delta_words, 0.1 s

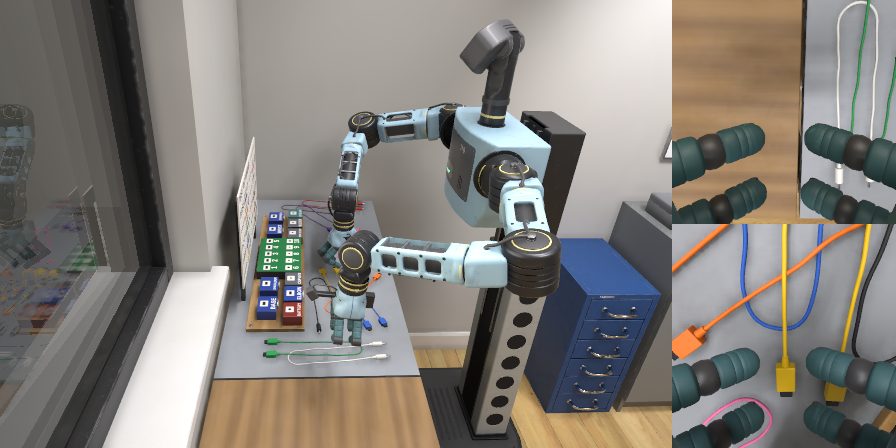R 47 813 1221, 0 100 0, -92 0 -38, 23, tips 19 -20 109, 19 19 109, -19 19 109, -19 -19 109. L 39 716 797, -12 99 -1, -5 0 100, 19, tips 19 18 109, 19 -18 109, -19 -18 109, -19 18 109. Base. Camera 854, 2 48 88, 100 -4 0

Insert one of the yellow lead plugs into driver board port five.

R away 2 close 1t500500500i500500501m500500501r500500500 L away 1 open 1t500500499i500500500m500500500r500500500
